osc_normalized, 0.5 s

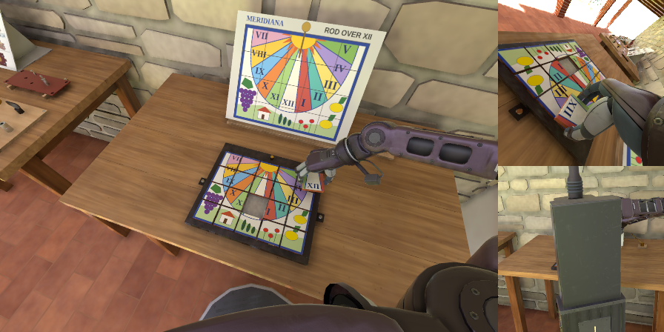R 393 -246 908, 0 -1 -100, 33 94 -1, 52, tips 13 6 105, 20 71 105, 5 71 105, -8 36 48, -18 35 43. Base. Camera 120 -17 1431, 55 -11 -83, -19 -98 0

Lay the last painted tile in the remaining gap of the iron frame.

[-0.085, 0.653, -0.019, 0.000, 0.000, -0.172, 0.07, 0.000, 0.000, 0.000, 0.000, 0.000, 0.000, 0.000, 0.000, 0.000, 0.000, 0.000, 0.000, 0.000, 0.000, 0.000, 0.000, 0.000, 0.000]
